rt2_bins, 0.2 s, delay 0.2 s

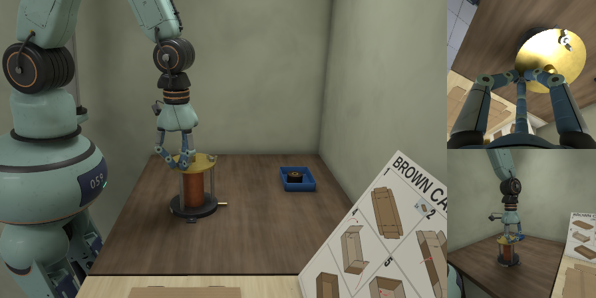R 338 -40 945, -1 0 -100, 94 34 -1, 13, tips 0 -15 146, 13 6 145, -13 8 146. Camera 553 -808 1274, -13 93 -35, 99 14 0

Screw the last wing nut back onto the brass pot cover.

0 128 128 129 128 128 37 232 128 128 128 128 128 128 128 128 128
